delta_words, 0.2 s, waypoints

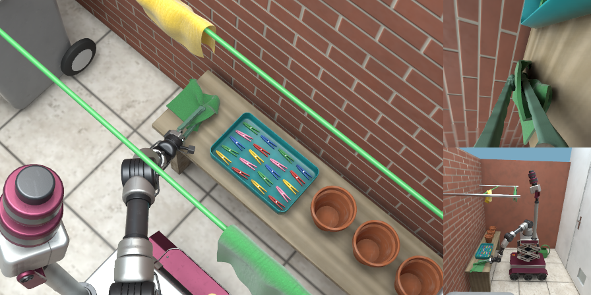R -33 2106 951, 58 16 80, 24 90 -36, 2. Camera 2602, 2 93 36, 100 -2 0

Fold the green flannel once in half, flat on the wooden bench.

R left 31 up 9 away 18 tipaway 1 tipleft 1 close 2
